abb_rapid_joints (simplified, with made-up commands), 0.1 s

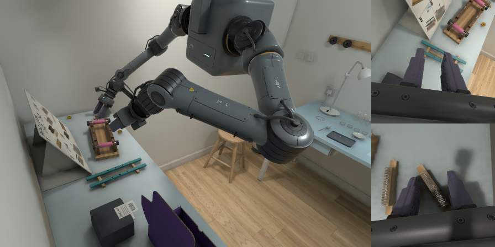R joints 2 57 -33 63 -20 11 -135, 447 -527 21, 60 23 -77, 35 -94 0, 45. L joints 35 62 -41 126 -57 -11 -106, 446 150 349, 35 -61 -71, -86 -50 0, 30. Torso joints 721. Base. Camera 560 805 765, -42 -75 -52, -90 43 10
T_ROB_R: MoveAbsJ [2.1,56.6,-33.2,62.9,-20.4,11.2,-134.9], v10, fine, tool0;
T_ROB_R: g_MoveTo 45.4;
T_ROB_L: MoveAbsJ [35.1,61.8,-40.8,126.5,-56.6,-11.0,-106.3], v10, fine, tool0;
T_ROB_L: g_MoveTo 29.5;
Set_torso [721.4];
Set_base [0.0,0.0,0.0];

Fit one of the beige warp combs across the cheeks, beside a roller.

T_ROB_R: g_MoveTo 5.4;
Set_base [-0.1,0.0,0.0];
